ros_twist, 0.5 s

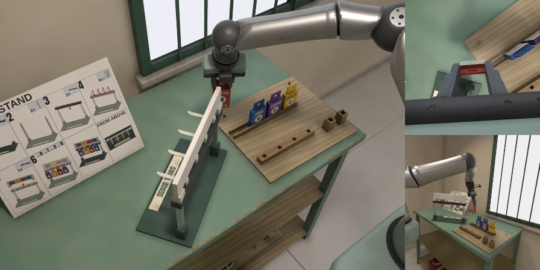R 685 56 211, 27 -17 -95, -54 -84 0, 36. Camera 25 591 980, 53 -37 -76, -58 -82 0

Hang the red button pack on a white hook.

twist: {linear: {x: 0.045, y: 0.176, z: 0.053}, angular: {x: -0.01, y: 0.01, z: -1.04}}
gripper: {position: 0.000}
